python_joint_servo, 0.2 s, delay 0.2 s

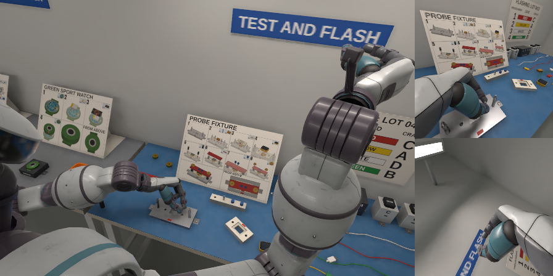R joints 75 25 19 130 22 -86 93, 666 -420 705, 87 47 11, 47 -88 6, 9, tips 21 37 153, 23 79 155, 8 54 93. L joints 47 37 -45 127 29 -63 68, 574 -28 56, -5 -57 -82, -100 8 1, 0, tips 21 -46 154, 24 -70 155, 8 -55 84. Torso joints 460. Camera 50 -398 858, 72 37 -59, 49 -87 4
right.servo_j([1.303, 0.438, 0.332, 2.272, 0.386, -1.509, 1.625])
right.gripper.move(0.009)
right.move_thumb(0.021, 0.037, 0.153)
right.move_index(0.023, 0.079, 0.155)
right.move_middle(0.008, 0.054, 0.093)
left.servo_j([0.815, 0.645, -0.787, 2.214, 0.512, -1.103, 1.192])
left.gripper.move(0.000)
left.move_thumb(0.021, -0.046, 0.154)
left.move_index(0.024, -0.070, 0.155)
left.move_middle(0.008, -0.055, 0.084)
torso.move(0.460)

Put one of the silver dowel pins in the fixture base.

right.move_middle(0.008, 0.054, 0.092)
left.servo_j([0.810, 0.645, -0.787, 2.212, 0.511, -1.093, 1.191])
left.move_thumb(0.022, -0.052, 0.152)
left.move_index(0.025, -0.065, 0.154)
left.move_middle(0.008, -0.054, 0.084)
